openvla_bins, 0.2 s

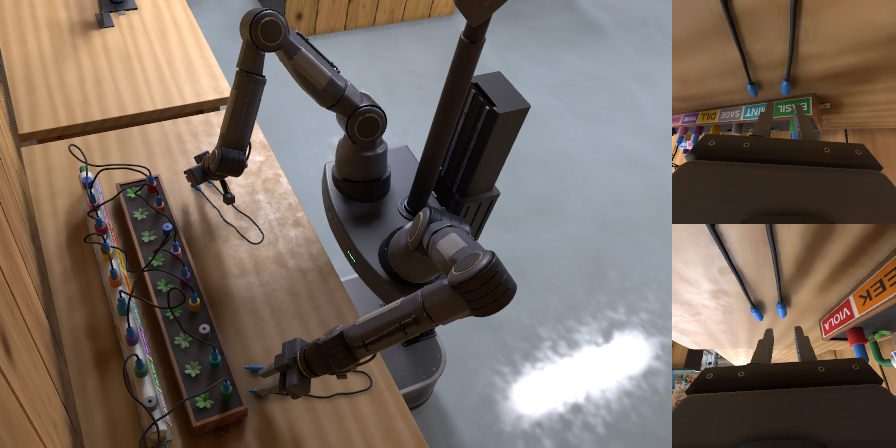R -372 -130 1712, -52 8 85, -74 45 -50, 29. L -152 334 1365, -73 43 53, -2 76 -65, 28. Base. Camera 1326, 13 -63 -76

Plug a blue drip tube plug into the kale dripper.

127 135 136 128 128 128 68 128 128 128 128 128 128 66 128 128 128
